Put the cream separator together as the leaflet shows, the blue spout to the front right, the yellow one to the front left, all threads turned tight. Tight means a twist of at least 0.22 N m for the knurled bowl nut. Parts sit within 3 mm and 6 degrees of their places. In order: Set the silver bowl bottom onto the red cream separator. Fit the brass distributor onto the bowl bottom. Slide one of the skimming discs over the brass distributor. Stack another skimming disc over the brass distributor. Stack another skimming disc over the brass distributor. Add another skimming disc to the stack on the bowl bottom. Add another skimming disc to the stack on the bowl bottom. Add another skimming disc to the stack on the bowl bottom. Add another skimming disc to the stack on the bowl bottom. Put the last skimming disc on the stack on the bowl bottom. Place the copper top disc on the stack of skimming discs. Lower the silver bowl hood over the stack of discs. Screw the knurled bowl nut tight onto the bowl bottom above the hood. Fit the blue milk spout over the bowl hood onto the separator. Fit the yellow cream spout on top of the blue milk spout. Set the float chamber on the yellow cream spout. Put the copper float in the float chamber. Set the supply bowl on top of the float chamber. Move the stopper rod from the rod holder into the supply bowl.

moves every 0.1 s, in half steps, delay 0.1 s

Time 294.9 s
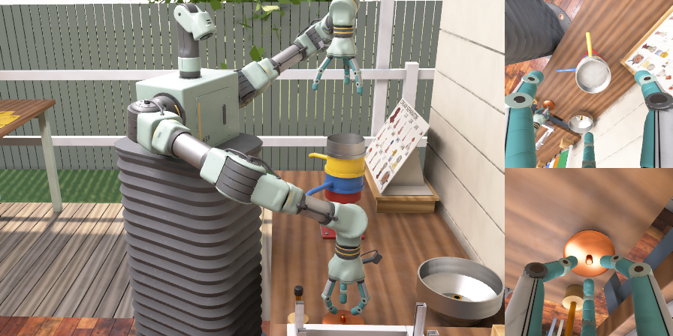C521 R552700524500600500490500401040t500472647i524514646m476514647e488610518 L563588657500600500541500591142t500582647i570460647m429459647e553559720

hold
hold
hold
hold
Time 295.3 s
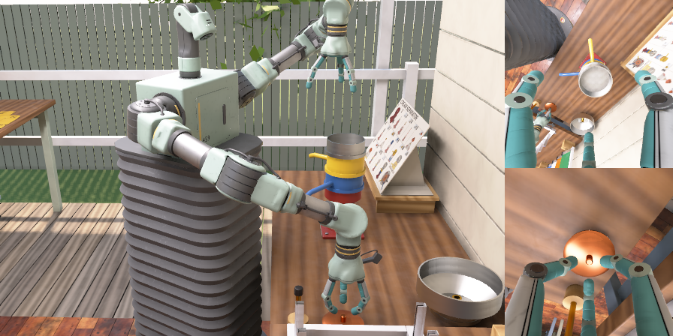C521 R552700524500600500490500401040t500472647i524514646m476514647e488610518 L561588658500600500541500591142t500582647i570460647m429459647e552560721

hold
hold
R496496498
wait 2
R496514500t500505500i496498500m504498500
R496530500
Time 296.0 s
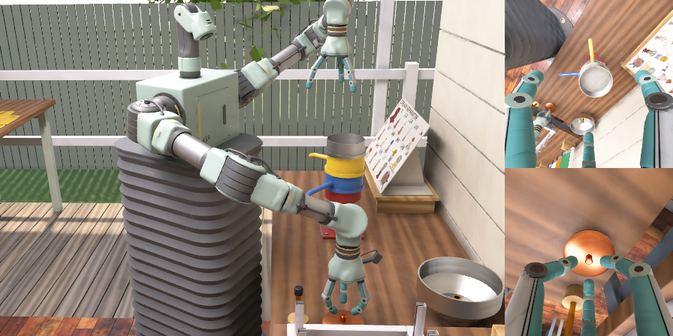C521 R552700524500600500490500401038t500473647i524513646m477513647e488610518 L561588658499600500541500591142t500582647i570460647m429459647e552560721

R496540500t500505500i496498500m504498500
R496538498t500505500i496498500m504497500
R496524498t500505500i496498500m504497500
R496512500t500505500i496498500m504497500
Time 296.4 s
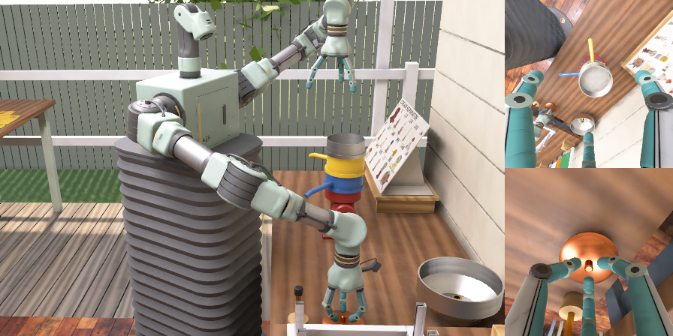C521 R552707524500600500490500401026t500480647i519511646m482510647e489615519 L561588658499600500541500591142t500582647i570460647m429459647e552560721

R497502501499498497500t500505500i496498500m505498500
Rt500505500i496498500m505498500
Rt500505500i496498500m505498500
Rt500505500i496498500m505497500
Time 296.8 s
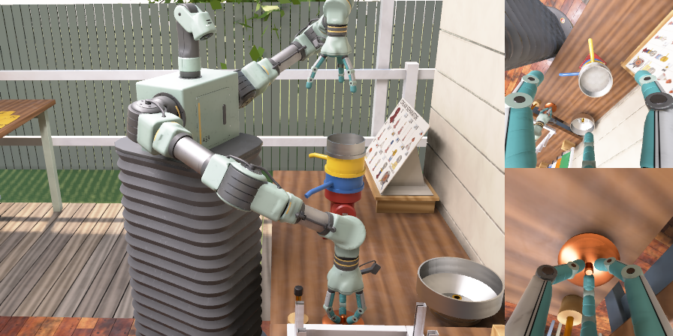C521 R552708524501600500491500400015t500486647i515509647m487508647e489615519 L561588658499600500541500591142t500582647i570460647m429459647e552560721

Rt500505500i496498500m505497500
Rt500501500i496497500m501499500
Rt500504498i496497498m505497497
Rt500509495i489493493m512493492
Rt500514492i484491489m518490488
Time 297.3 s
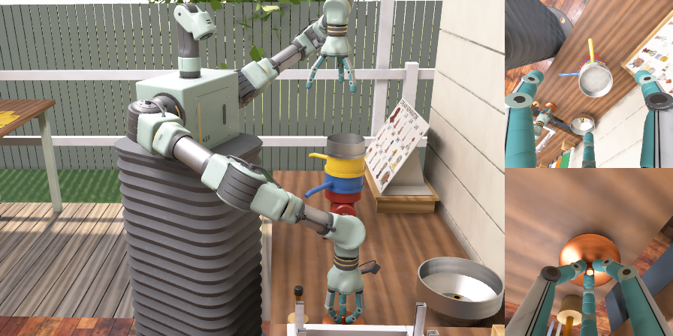C521 R552707524501600500491500400010t500488647i513507647m489507647e489615519 L561588658499600500541500591142t500582647i570460647m429459647e552560721

Rt500511494i487493492m514492492
hold
hold
R496478500m513492492
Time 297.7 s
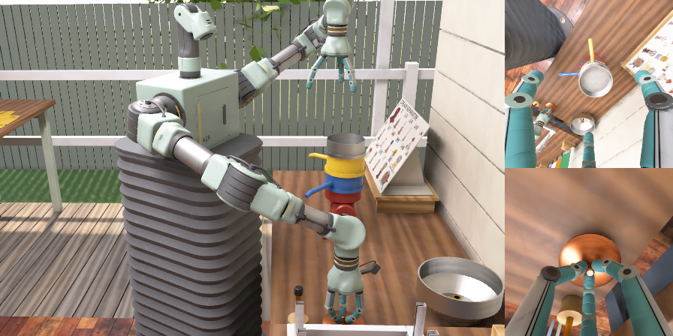C521 R552708524501600500491500400009t500489646i512507646m489506646e489615519 L561588658499600500541500591142t500582647i570460647m429459647e552560721

R496458500
R496426498
R496402498
R497380501
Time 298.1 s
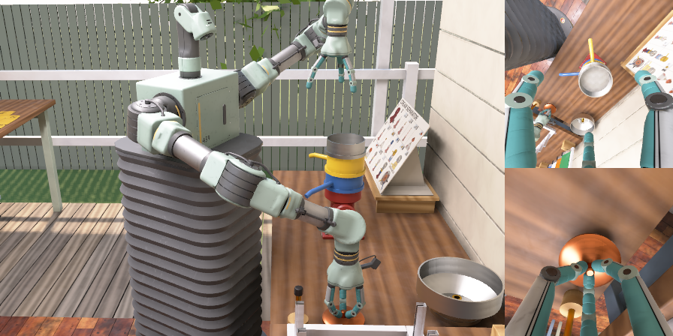C521 R552700524501600500491500400009t500489646i512507646m489506646e487608516 L561588658499600500541500591142t500582647i570460647m429459647e552560721

R497370501
R497366501
R496364500
R496364500
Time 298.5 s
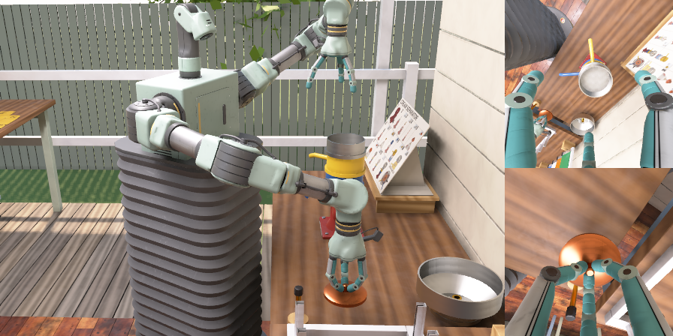C521 R552679524501600499491500400009t500489646i512507646m489506646e485593513 L561588658499600500541500591142t500582647i570460647m429459647e552560721

R496364500
R497366501
R497366501
R496366500
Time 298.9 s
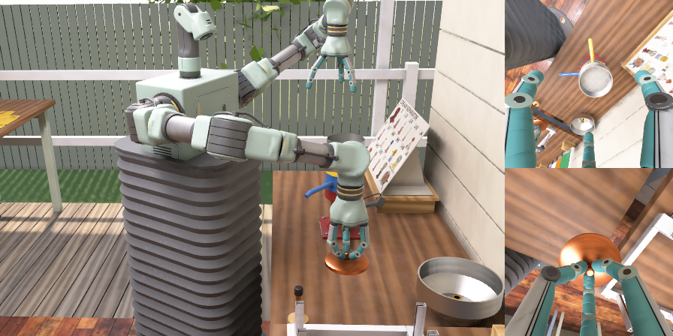C521 R552656524501600500491500400009t500489646i512507646m489506646e482579513 L561588658499600500541500591142t500582647i570460647m429459647e552560721

R496364500
R494364499
R491366501
R478370500
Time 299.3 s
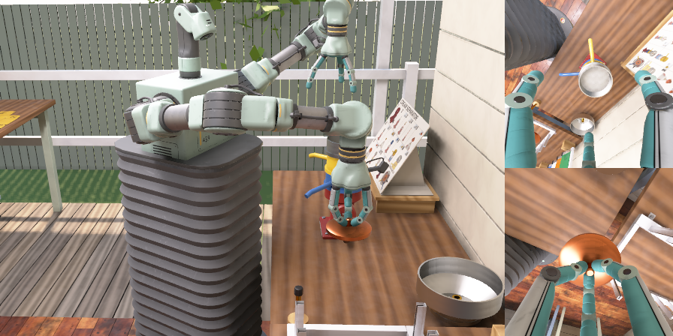C521 R551634524501600500491500400009t500489646i512507646m489506646e480566515 L561588658499600500541500591142t500582647i570460647m429459647e552560721

R463380500
R440410498i487494493
R423442497
R418472498
